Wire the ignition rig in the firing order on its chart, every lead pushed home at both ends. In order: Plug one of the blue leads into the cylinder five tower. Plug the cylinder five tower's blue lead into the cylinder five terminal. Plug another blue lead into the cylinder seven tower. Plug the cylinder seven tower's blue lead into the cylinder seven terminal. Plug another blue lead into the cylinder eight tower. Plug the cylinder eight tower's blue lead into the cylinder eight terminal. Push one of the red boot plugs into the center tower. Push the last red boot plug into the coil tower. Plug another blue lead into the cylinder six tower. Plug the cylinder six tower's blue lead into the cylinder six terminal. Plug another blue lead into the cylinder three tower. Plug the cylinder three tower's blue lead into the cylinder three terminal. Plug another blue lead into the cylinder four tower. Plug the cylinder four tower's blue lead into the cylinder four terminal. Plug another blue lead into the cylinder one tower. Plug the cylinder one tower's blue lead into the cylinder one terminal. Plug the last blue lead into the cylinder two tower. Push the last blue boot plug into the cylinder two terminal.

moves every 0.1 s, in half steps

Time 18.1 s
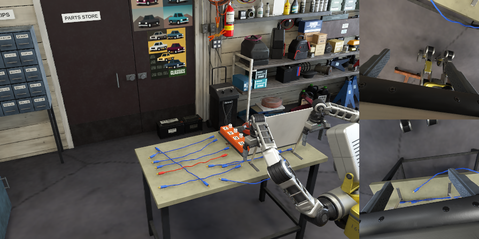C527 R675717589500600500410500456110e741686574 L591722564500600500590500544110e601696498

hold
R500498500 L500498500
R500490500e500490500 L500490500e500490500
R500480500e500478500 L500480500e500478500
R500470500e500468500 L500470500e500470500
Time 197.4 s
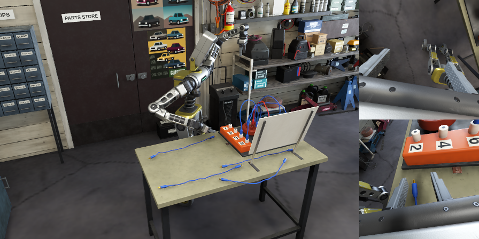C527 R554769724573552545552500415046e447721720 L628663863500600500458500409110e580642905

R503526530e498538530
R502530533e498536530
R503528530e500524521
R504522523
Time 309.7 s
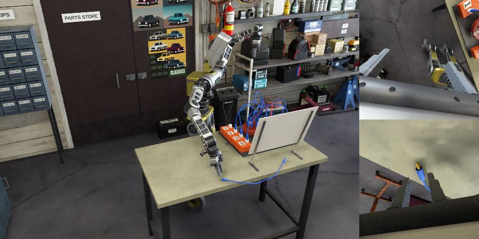C527 R554778604529594481534508594034e515698675 L654663851500600500458500409110e607641892

hold
hold
hold
hold
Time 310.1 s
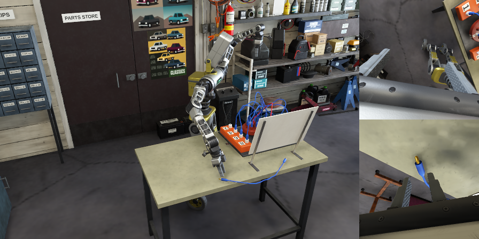C527 R557778602530594481534508594034e517698674 L657662850500600500458500409110e609641891

hold
hold
hold
hold
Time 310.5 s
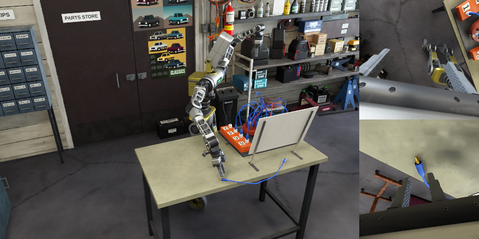C527 R557778602530594481534508594034e517698674 L657662850500600500458500409110e609641891

hold
R500518500500500500492
R500534500
R502538499500498500500
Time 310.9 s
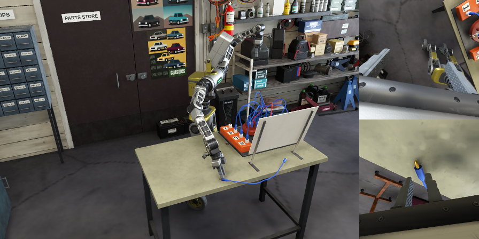C527 R557783602530594481534508594026e519700674 L657662850500600500458500409110e609641891

R502532499
R503526501498498501500
R500520500
R500510500
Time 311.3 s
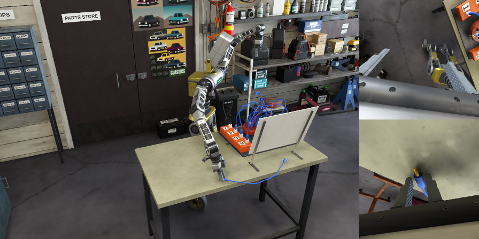C527 R558788602529594481533509594026e522703673 L658662850500600500458500409110e609641891

R500504500
hold
R500500500500500500484
hold
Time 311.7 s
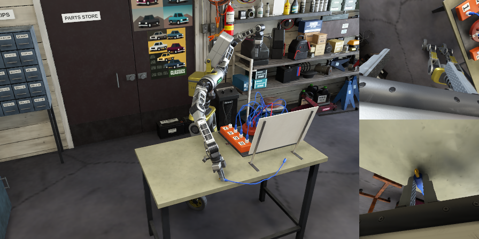C527 R558788602529594481533509594015e522703673 L658662850500600500458500409110e609641891

hold
hold
R495490498500500500494
R485472497500498500500
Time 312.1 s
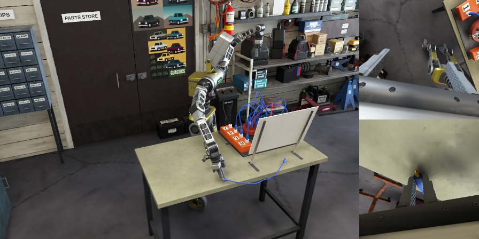C527 R557788602529594481533509594015e522702673 L658662850500600500458500409110e609641891

R467462498500496500500
R442466498501494502500
R419478499501492502500
R406488499501490502500
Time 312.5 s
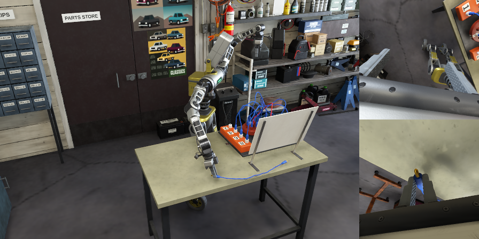C527 R543781601529594483528509596015e514699675 L658662850500600500458500409110e609641891

R402496504501490502500
R401498511501490502500
R424500512499492503500
R463500507
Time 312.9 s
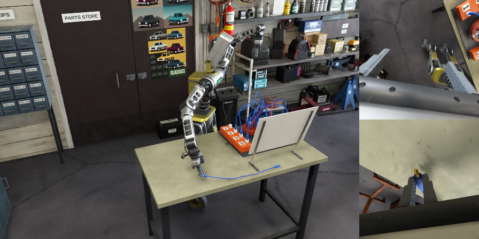C527 R526780603529594485522509597015e507698677 L657662850500600500458500409110e609641891

hold
hold
hold
hold
R464500517502496499500
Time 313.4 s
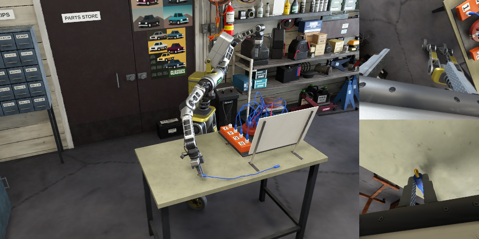C527 R525780603529595485521509597015e506698677 L657662850500600500458500409110e609641891

R426502536503490501500
R408502548501490502500
R414502552501490502500e438478532
R420504550501490502500e446488530
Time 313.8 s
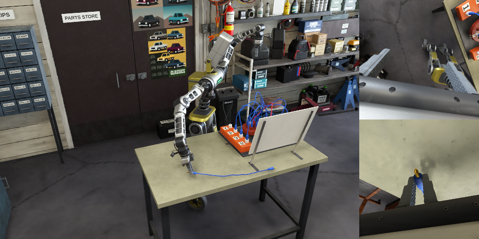C527 R508781613529595488514509599015e495694683 L657662850500600500458500409110e609641891

R431510545501492502500e453498530
R448520533501494502500e467508523
R467526523501494502500e483520511 Le500502500
R483528511e499520503
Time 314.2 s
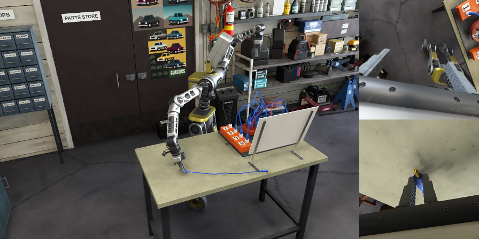C527 R497784620529595490509508599015e488695688 L657662850500600500458500409110e609642891

R495526503500498500513e505520497
R499516498
hold
R500500500
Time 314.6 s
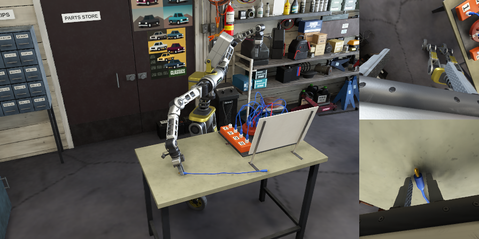C527 R496788621529595490508508599028e489698687 L658662850500600500458500409110e609642891

R500498500500500504500
R498490501502500517500
R498482501503500530500
R500482500501500536500
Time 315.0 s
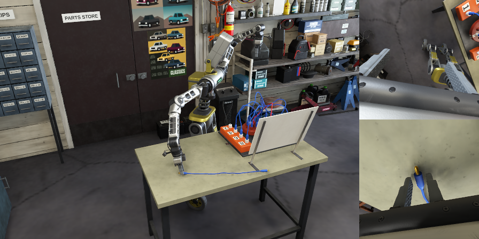C527 R495786621517598491507508599028e489694687 L657662850500600500458500409110e609642891

R499486498502500538500
R499488498503500539500
R500490500505500538518
R500492500503502539500
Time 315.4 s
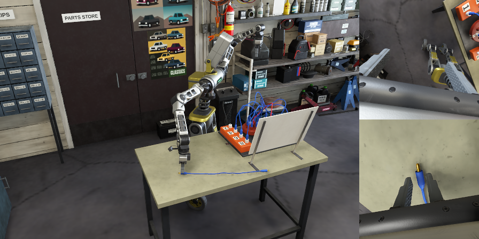C527 R495783621489599494505507600028e493690684 L658662850500600500458500409110e609642891

R498492501503502539500
R500490500503500539500
R498490501505500538500
R500490500505500538500
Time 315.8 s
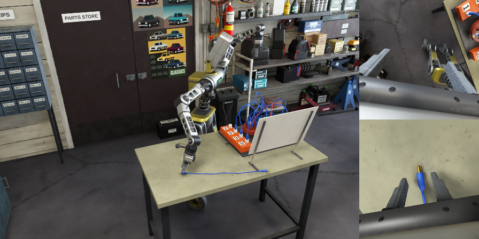C527 R495781621464593496504506600046e499692681 L658662850500600500458500409110e609642891

R499490498503500539500
R500490500503500539500
R500490500505500538500
R500490500505500538500
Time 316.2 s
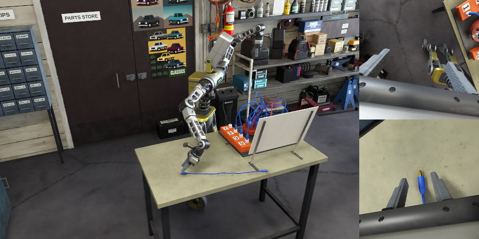C527 R495779621436577499502503600046e507698677 L658662850500600500458500409110e609642891

R500490500503500539500
R503488501503500539500
R504488500504500537500
R504492500504500523500
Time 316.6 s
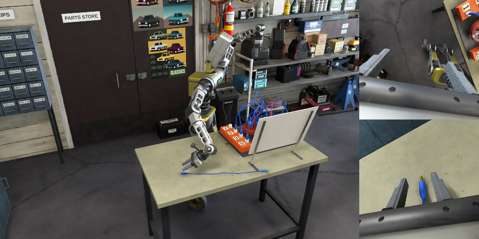C527 R496776621417556502502500600046e517706675 L658662850500600500458500409110e609642891

hold
hold
hold
hold
R500500500
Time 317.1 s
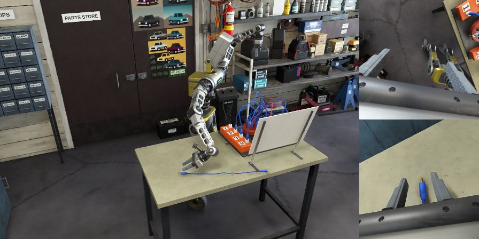C527 R496776621415553502502500600046e518707675 L658662850500600500458500409110e609642891

R498500501
hold
R498502501
hold
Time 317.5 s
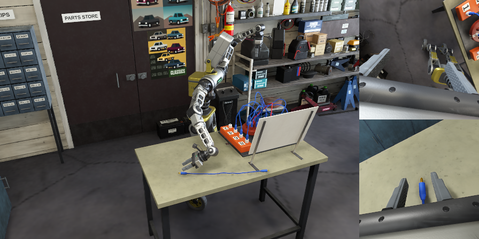C527 R496776621415553502502500600046e518707675 L658662850500600500458500409110e609642891

hold
hold
R499520498499506494479
R499540498499512489500
R500544500499512489500
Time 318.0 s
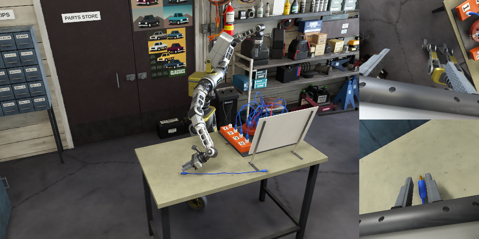C527 R495780621418556505507500600025e521710675 L657662850500600500458500409110e609642891

R502538499500508491500
R502528499
R500520500
R500510500
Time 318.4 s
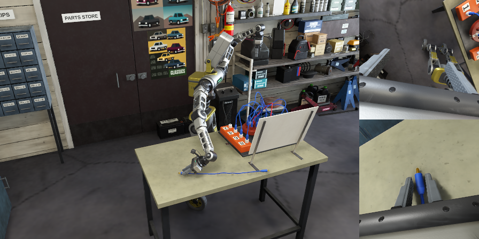C527 R496787621420559508510500599025e525716675 L658662850500600500458500409110e609642891

R500504500
hold
R500500500500500500475
hold
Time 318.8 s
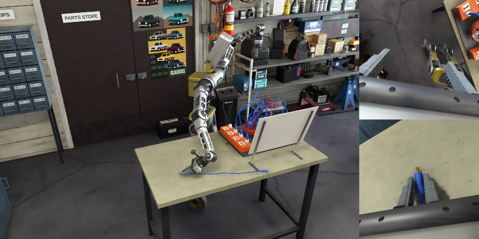C527 R496788621420560508510500599015e525716676 L658662850500600500458500409110e609642891

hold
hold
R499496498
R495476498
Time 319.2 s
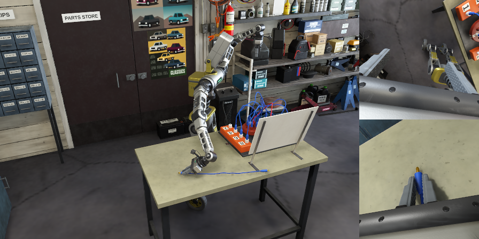C527 R496787621420559508510500599014e525716676 L658662850500600500458500409110e609642891

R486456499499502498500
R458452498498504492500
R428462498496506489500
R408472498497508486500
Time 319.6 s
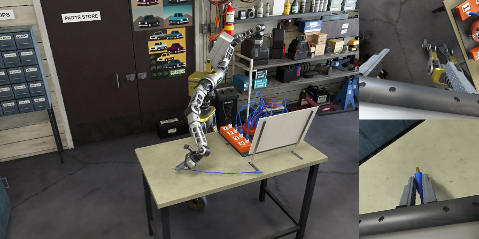C527 R484778620424564509513501599014e515706675 L658662850500600500458500409110e609642891

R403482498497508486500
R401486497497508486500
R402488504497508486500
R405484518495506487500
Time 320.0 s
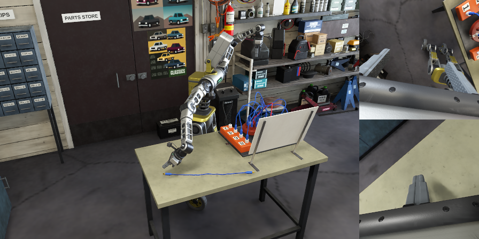C527 R463775621432572512519502598000e507701677 L658662850500600500458500409110e609642891

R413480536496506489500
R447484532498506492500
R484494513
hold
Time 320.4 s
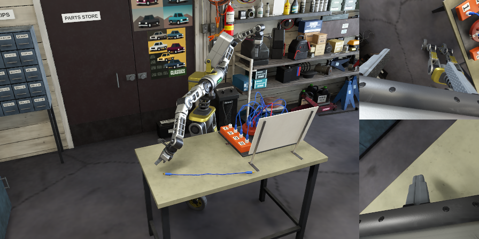C527 R454772626436576513522503597000e502693679 L658662850500600500458500409110e609642891

hold
hold
R516496496500494504540
R534492488501486511540
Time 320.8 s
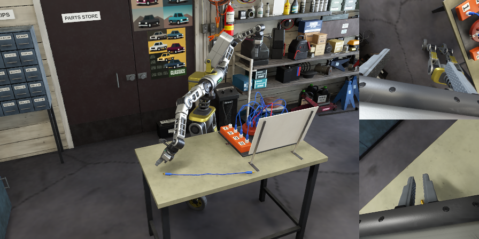C527 R456772625434574511519503598031e502693679 L657662850500600500458500409110e609642891

R549490482503480514530
R557490480503476519500
R559500479504476520500
R553514480503478519500
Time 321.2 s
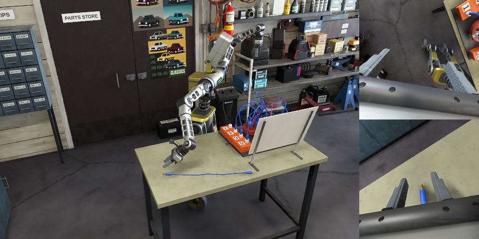C527 R468771621423564501502501600046e503693679 L658662850500600500458500409110e609642891

R534530488503484514500
R513536495502490508500
R502524499
hold
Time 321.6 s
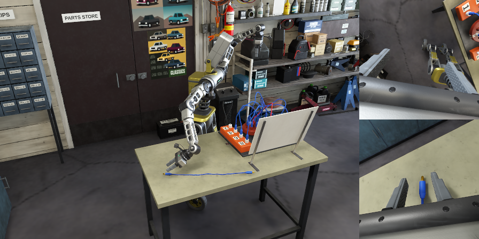C527 R471776620420560497496500600046e506699678 L657662850500600500458500409110e609642891

hold
hold
R499520498501500502482
R499540498
R500546500500498500500
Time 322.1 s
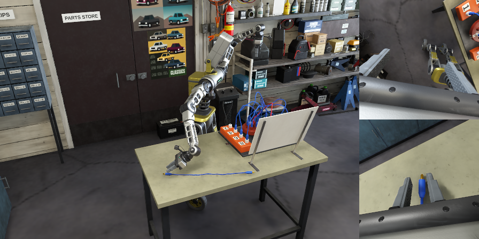C527 R471781619420559497496500600028e508703677 L658662850500600500458500409110e609642891

R497536499
R498528501
R500522500
hold
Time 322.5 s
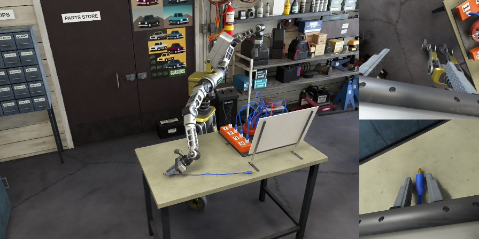C527 R471787620420560496495500600028e510709677 L658662850500600500458500409110e609642891

hold
R500500500
R500500500500500500472
hold
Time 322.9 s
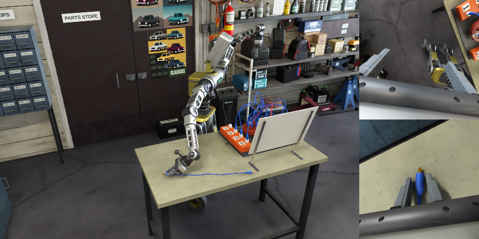C527 R471788619420560496495500600015e511709677 L658662850500600500458500409110e609642891

hold
hold
R498486501
R497462504499502498500
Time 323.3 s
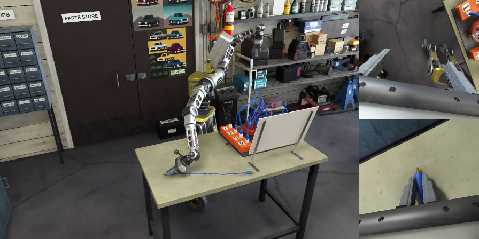C527 R471787619420560496495500600014e510708677 L658662850500600500458500409110e609642891

R485444515498506492500
R466440537496512484500
R450446559495518478500
R443456575496520477500
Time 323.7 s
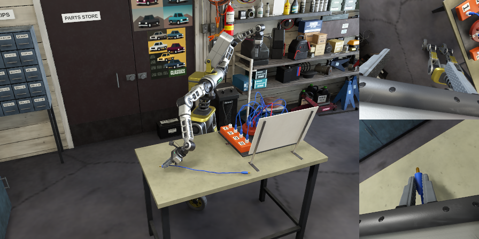C527 R464775627426567500503503600014e501689680 L658662850500600500458500409110e609642891

R446464584498522476500e456412540
R453466589498522476500e457420546
R461466595498522476500
R466464596499524478500
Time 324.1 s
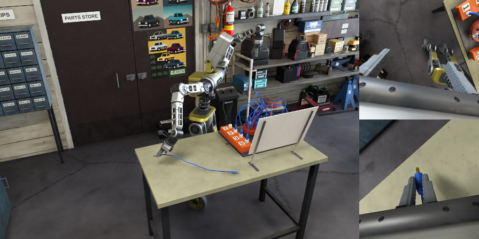C527 R454767646440579509519504598014e493670690 L657662850500600500458500409110e609642891

R472466595500524479500
R476470589502520483500
R484478566500514488500
R494490531
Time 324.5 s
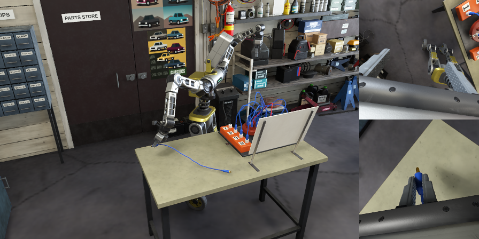C527 R449761664452586516533501594014e486659702 L657662850500600500458500409110e609642891

R498498505501502497500
R501500497
hold
hold
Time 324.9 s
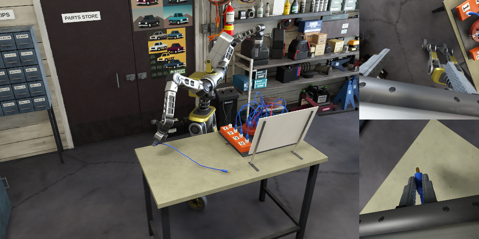C527 R449760665453587517534500594014e486659702 L657662850500600500458500409110e609642891

hold
hold
hold
B492500500
B478500500
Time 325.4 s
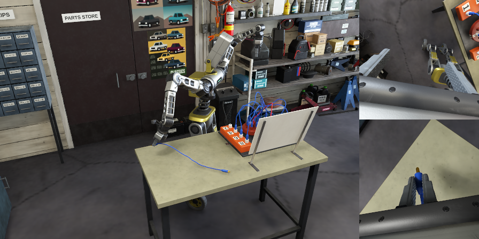C527 R448760665453587517534500594014e485659703 L657663850500600500458500409110e608642892

R496502502500500500500 B462500500
B451500500
B447500500
B450500500
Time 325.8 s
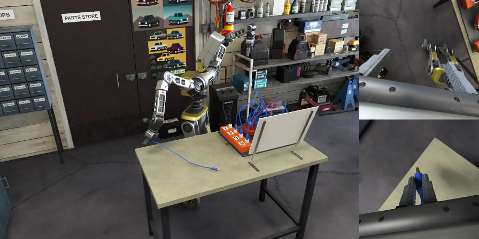C527 R430760673453587517534500594014e468659711 L639662858500600500458500409110e591642900

B458500500
B472500500
hold
hold
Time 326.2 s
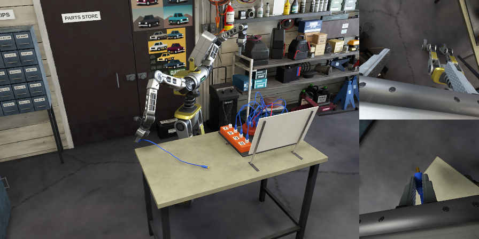C527 R418761679453587517534500594014e456659716 L626662864501600500458500409110e579642905

hold
hold
hold
hold
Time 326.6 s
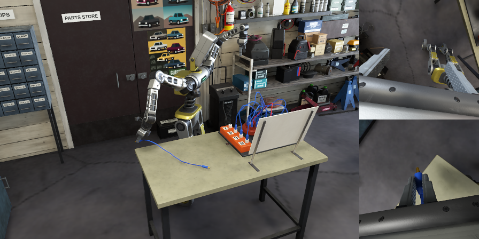C527 R419760678453587517534500594014e457659716 L628662863500600500458500409110e580642905

hold
R524496514504502498500
R547494531508504498500
R568490545511506496500
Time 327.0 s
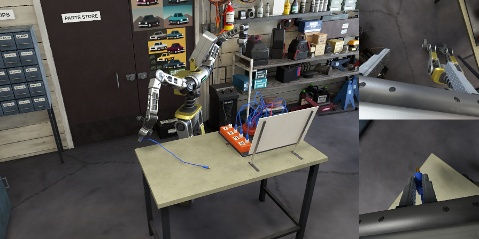C527 R424760682454586520535497593014e458657716 L628662863500600500458500409110e580642905

R583488552515506494500
R591488557517508493500
R593488558519508492500
R594490560518508490500
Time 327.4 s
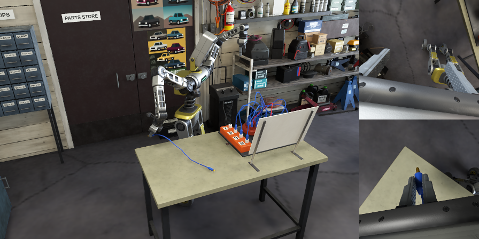C527 R443757693459585532539485591014e460652718 L628662863500600500458500409110e580642905

R594488560518508490500
R595488562519510492500
R594488560517510493500
R594490560516508491500
